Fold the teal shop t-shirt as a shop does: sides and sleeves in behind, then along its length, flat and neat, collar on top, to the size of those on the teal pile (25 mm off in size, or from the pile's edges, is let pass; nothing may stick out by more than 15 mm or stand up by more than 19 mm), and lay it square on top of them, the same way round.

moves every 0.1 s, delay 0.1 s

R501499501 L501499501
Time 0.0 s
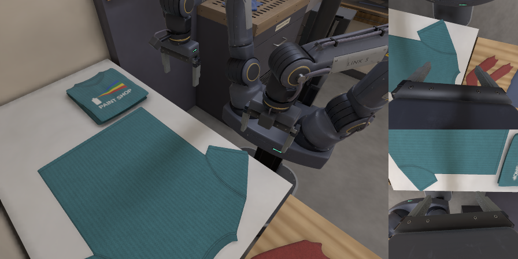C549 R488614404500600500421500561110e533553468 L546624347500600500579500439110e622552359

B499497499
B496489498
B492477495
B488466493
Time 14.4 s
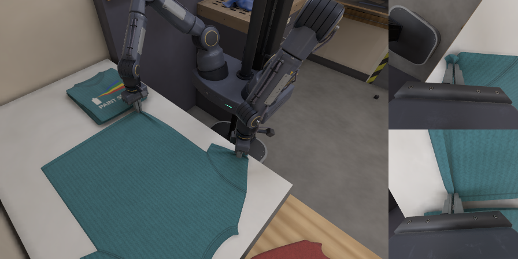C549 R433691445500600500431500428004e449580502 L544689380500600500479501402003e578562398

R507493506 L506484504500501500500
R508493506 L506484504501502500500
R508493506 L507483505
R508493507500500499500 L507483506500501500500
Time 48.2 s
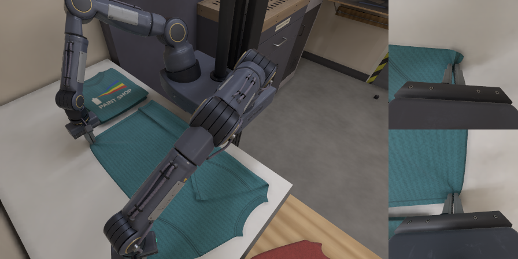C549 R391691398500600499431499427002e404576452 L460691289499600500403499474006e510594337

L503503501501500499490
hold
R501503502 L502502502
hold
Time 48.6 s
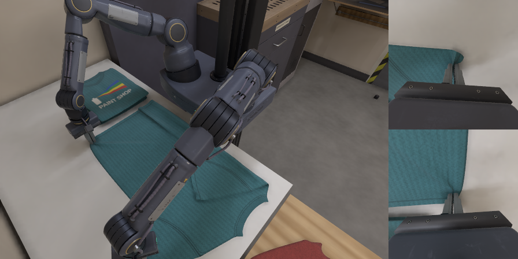C549 R391691398500600499431499427002e404575452 L460691289499600500403499474004e510595337

L502503501
R501502502
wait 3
R501500502501500500500 L503499502
R501498502 L504495504
R502496502 L505492505
R502494502 L505489505499499499500
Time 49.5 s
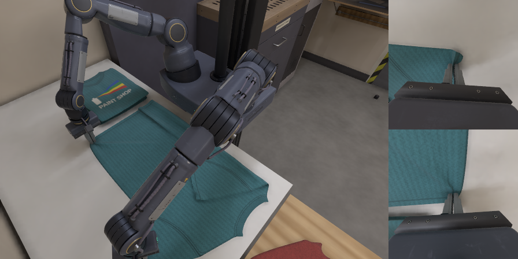C549 R392690398500600500431500427002e405575452 L461690289500600500403500474004e510593337

R502493502 L506489506
R501493501 L506488507500499500500
R502493502501500500500 L507489507501498500500
R502493502 L508490508
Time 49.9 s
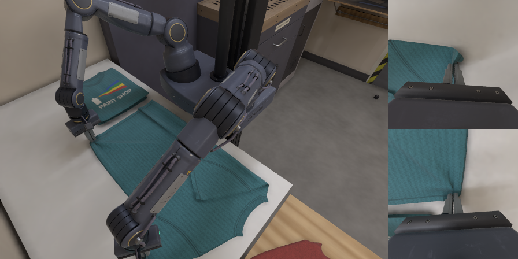C549 R392688399500600500431500427002e405573453 L463686291500600500404500473004e512587338

R503494503 L511491510500497499500
R503494503 L512491513500496500500
R503493504 L513491515500495500500
R504493504 L515491516500494500500
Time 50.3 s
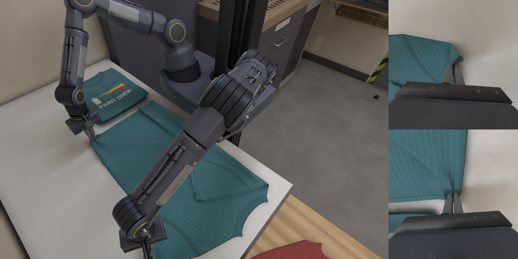C549 R393685400500600501431501427002e406571453 L467682295500600500405500469004e516580339

R505494505 L516492517500493500500
R505495505 L517493517500493500500
R504495505 L516494517500493500500
R505495506 L516494517500492499500
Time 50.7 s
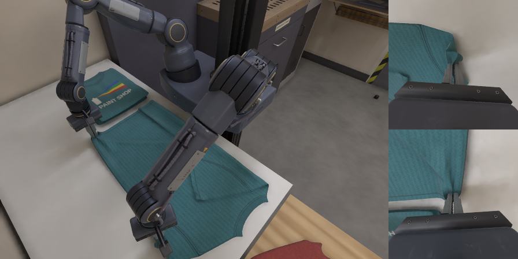C549 R395683401500600501431501427002e407569455 L473679302500600500409500460004e520571341

R506495507 L517495517500491499500
R506495507 L517495518500490500500
R506496507 L518495519500489500500
R506497507 L518496519500489500500
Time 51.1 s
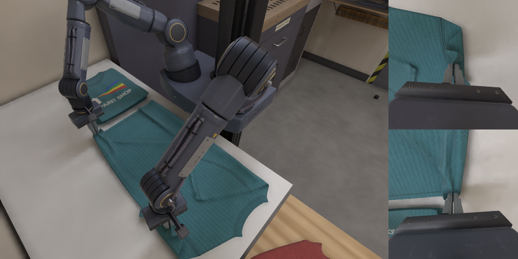C549 R397681404500600501431501427002e408566457 L480677309501600500415500448004e524563345

R506498506 L518496519501489500500
R506498506 L518496518501489500500
R506499507 L518496519500488500500
R506499507 L518496519500488500500
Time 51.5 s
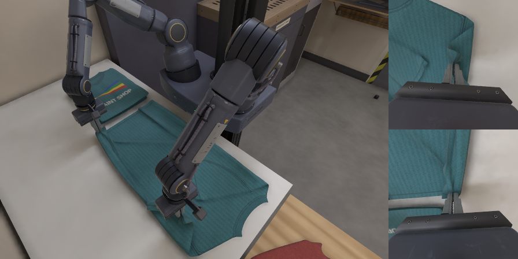C549 R399680406500600501431501427002e409564458 L488675317500600500424501435004e528557348

R506499507 L518496519500488500500
R507499507 L518497519500488500500
R506499507 L518498519500489500500
R506500506 L518499519500489499500
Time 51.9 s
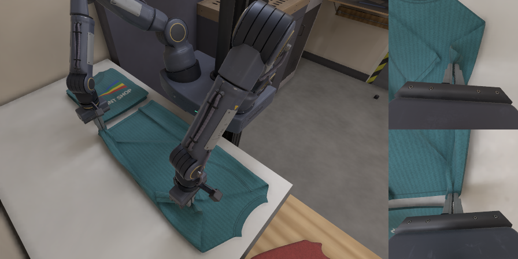C549 R402680409500600501431501427002e410562459 L495674325500600500437500422004e531551353

R506500506 L518500519500489499500
R506501507 L518500518500489500500
R506502507 L517500518500490500500
R506502507 L517500518500491500500
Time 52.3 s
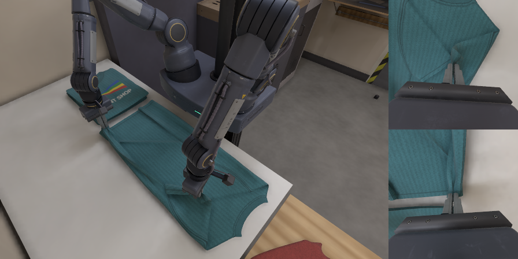C549 R404680411500600501431501427002e411561460 L503674332501600500451500413004e533547357

R506502506 L516500517500491500500
R505502505 L515500515500492500500
R505503505 L514501515500494500500
R505502506 L513503514500495500500
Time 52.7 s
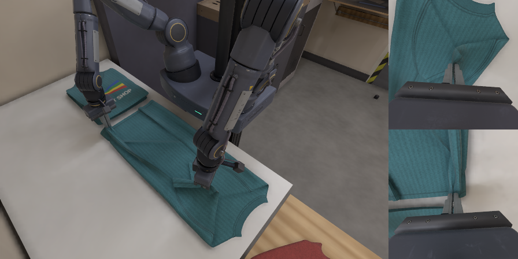C549 R406682413500600501431501427002e411560460 L510674339501600500462500407004e534544360

R505502505 L512504513500495500500
R504502505 L512505512500495500500
R504503505 L511507512500496500500
R503502504 L510507511500497500500
